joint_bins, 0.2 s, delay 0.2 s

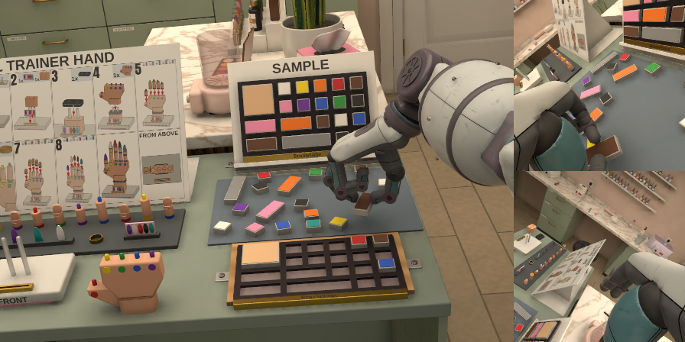R joints 119 54 -54 113 -103 105 -129, 647 -250 466, 0 0 -100, 100 0 0, 119, tips 21 -14 152, 30 130 154, 6 130 155. L joints 93 50 -89 131 36 -73 70, 577 73 4, 0 1 -100, -95 30 0, 8, tips 24 -36 133, 26 -75 135, 9 -54 81. Torso joints 471. Camera 718 1156 628, 2 -89 -45, -100 2 -10

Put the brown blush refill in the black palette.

128 128 128 128 128 128 128 255 128 128 128 128 128 128 128 128 128 138 136 121 114 155 157 82 0 128 128 128 128 128 128 128 127 127 128
